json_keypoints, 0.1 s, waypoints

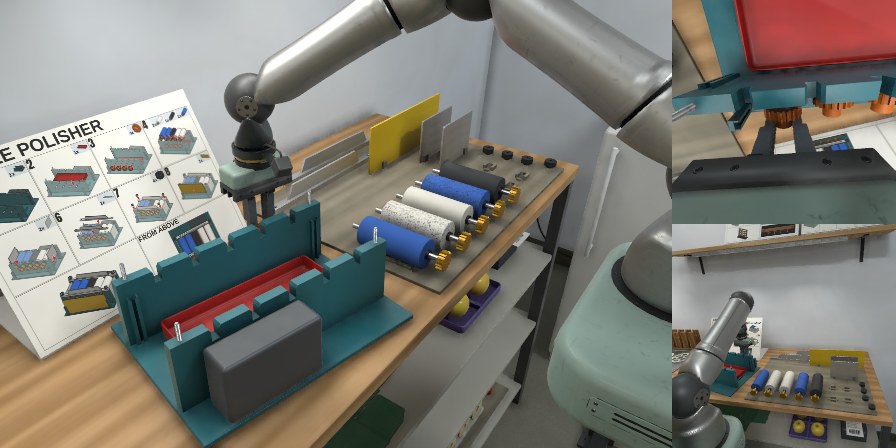R 646 152 906, 0 0 -100, 20 98 0, 21. Base. Camera 35 725 1408, 53 -67 -52, -79 -61 0
{"arm": {"points": [646.1, 152.1, 1025.6, 642.1, 132.4, 905.6, 650.0, 172.1, 905.7]}, "base": [0.0, 0.0, 0.000]}

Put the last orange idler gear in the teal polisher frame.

{"arm": {"points": [636.1, 154.8, 1025.7, 632.8, 140.1, 905.6, 638.9, 170.1, 905.7]}, "base": [0.0, 0.1, 0.000]}
